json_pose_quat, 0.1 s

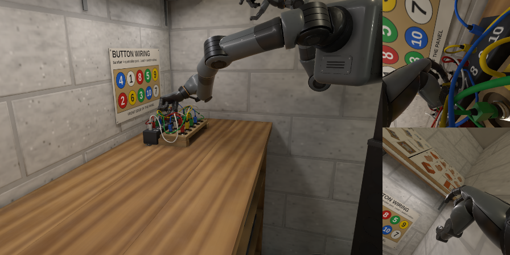R 531 59 1402, 68 46 -57, 47 33 82, 43, tips 17 6 119, 27 87 120, 6 44 75, -13 40 67. L 678 425 938, -20 56 -81, -83 -53 -15, 0, tips 14 -36 107, 25 -56 111, 6 -45 64, -14 -43 56. Base. Camera -440 960 1226, 82 -50 -27, -53 -85 -2
{"right": {"position": [0.531, 0.059, 1.402], "rotation": [0.218, 0.409, 0.787, 0.407], "gripper": 0.043, "thumb": [0.017, 0.006, 0.119], "index": [0.027, 0.087, 0.120], "middle": [0.006, 0.044, 0.075], "ring": [-0.013, 0.040, 0.067]}, "left": {"position": [0.678, 0.425, 0.938], "rotation": [0.210, -0.843, 0.438, 0.230], "gripper": 0.000, "thumb": [0.014, -0.036, 0.107], "index": [0.025, -0.056, 0.111], "middle": [0.006, -0.045, 0.064], "ring": [-0.014, -0.043, 0.056]}, "base": [0.000, 0.000, 0.000]}

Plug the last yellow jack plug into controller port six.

{"right": {"position": [0.532, 0.058, 1.402], "rotation": [0.218, 0.410, 0.787, 0.407]}, "left": {"position": [0.679, 0.419, 0.935], "rotation": [0.205, -0.843, 0.443, 0.227], "thumb": [0.020, -0.050, 0.101], "index": [0.024, -0.041, 0.100], "middle": [0.006, -0.045, 0.063], "ring": [-0.013, -0.043, 0.056]}, "base": [0.000, 0.000, -0.001]}
